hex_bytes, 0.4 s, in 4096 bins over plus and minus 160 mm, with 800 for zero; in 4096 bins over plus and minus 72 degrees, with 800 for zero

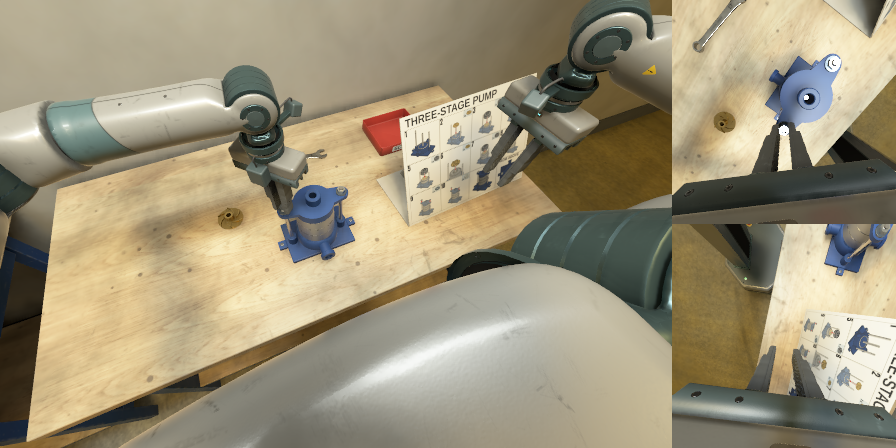R 328 431 370, 0 100 0, -46 0 89, 30. L -118 505 342, 0 100 0, 92 0 -40, 16. Base. Head -28 60. Camera 690, 0 86 50, 100 0 0

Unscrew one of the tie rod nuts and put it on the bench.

800800800800800800C368008007FC8007FF2AAFF9800800800800800
